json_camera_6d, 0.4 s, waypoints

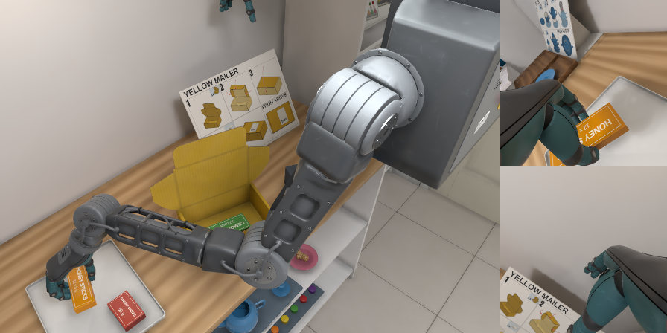R -35 -437 1138, 1 74 68, -72 -46 51, 96, tips 15 -12 123, 21 106 124, 4 106 125, -13 107 122. L -402 269 934, 5 74 67, 90 -32 29, 40, tips 15 -16 124, 21 -71 125, 4 -71 126, -12 -70 122. Base. Camera 1794, -1 -74 -68
{"right": {"position": [-0.035, -0.437, 1.138], "rotation": [-0.689, 0.495, -0.530, -0.725, -0.461, 0.512], "gripper": 0.096, "thumb": [0.015, -0.012, 0.123], "index": [0.021, 0.106, 0.124], "middle": [0.004, 0.106, 0.125], "ring": [-0.013, 0.107, 0.122]}, "left": {"position": [-0.402, 0.269, 0.934], "rotation": [-0.435, -0.587, 0.683, 0.899, -0.325, 0.293], "gripper": 0.040, "thumb": [0.015, -0.016, 0.124], "index": [0.021, -0.071, 0.125], "middle": [0.004, -0.071, 0.126], "ring": [-0.012, -0.070, 0.122]}, "base": [0.000, 0.000, 0.000]}

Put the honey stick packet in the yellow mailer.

{"right": {"position": [-0.035, -0.437, 1.138], "rotation": [-0.689, 0.495, -0.529, -0.725, -0.461, 0.512], "gripper": 0.096, "thumb": [0.015, -0.012, 0.123], "index": [0.021, 0.106, 0.124], "middle": [0.004, 0.106, 0.125], "ring": [-0.013, 0.107, 0.122]}, "left": {"position": [-0.320, 0.216, 0.955], "rotation": [-0.006, -0.666, 0.746, 0.995, -0.080, -0.064], "gripper": 0.027, "thumb": [0.015, -0.031, 0.122], "index": [0.021, -0.063, 0.124], "middle": [0.004, -0.067, 0.124], "ring": [-0.013, -0.068, 0.121]}, "base": [0.000, 0.000, 0.000]}
